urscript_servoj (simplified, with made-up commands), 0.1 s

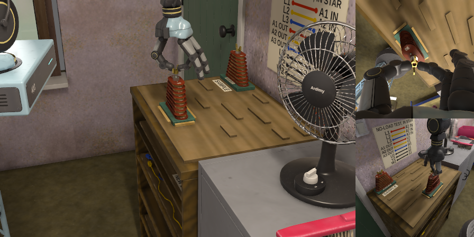R joints -67 38 -35 116 34 34 34, 528 359 172, 5 -2 -100, 91 -42 5, 11, tips 0 -19 158, 30 95 176, 0 15 160, -30 94 176. Torso joints 645. Camera 443 -1026 642, 6 90 -42, 100 -7 -1
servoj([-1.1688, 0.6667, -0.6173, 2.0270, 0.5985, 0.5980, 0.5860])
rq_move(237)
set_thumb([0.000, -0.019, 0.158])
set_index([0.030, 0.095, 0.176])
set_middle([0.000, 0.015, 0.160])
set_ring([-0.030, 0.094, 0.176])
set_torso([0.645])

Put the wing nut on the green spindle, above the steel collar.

servoj([-1.1611, 0.6752, -0.6074, 2.0272, 0.6058, 0.5883, 0.5814])
rq_move(255)
set_thumb([0.000, -0.014, 0.155])
set_index([0.030, 0.094, 0.176])
set_middle([0.000, 0.007, 0.156])
